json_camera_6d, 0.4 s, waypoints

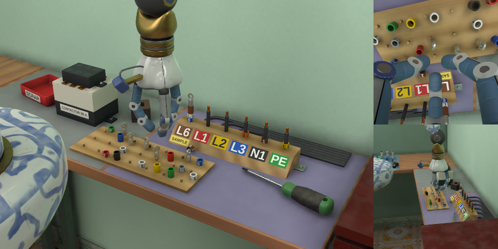R -52 2 937, 0 88 48, -31 -46 83, 18, tips 0 -17 146, 14 8 146, -15 8 147. Base. Camera 1243, 1 -88 -48
{"arm": {"position": [-0.052, 0.002, 0.937], "rotation": [-0.952, 0.145, -0.270, -0.306, -0.458, 0.835], "gripper": 0.018, "thumb": [0.000, -0.017, 0.146], "index": [0.014, 0.008, 0.146], "middle": [-0.015, 0.008, 0.147]}, "base": [0.000, 0.000, 0.000]}

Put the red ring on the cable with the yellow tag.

{"arm": {"position": [-0.159, 0.032, 0.949], "rotation": [-0.946, 0.150, -0.286, -0.323, -0.458, 0.828], "gripper": 0.018, "thumb": [0.000, -0.017, 0.146], "index": [0.014, 0.008, 0.146], "middle": [-0.015, 0.008, 0.147]}, "base": [0.000, 0.000, 0.000]}
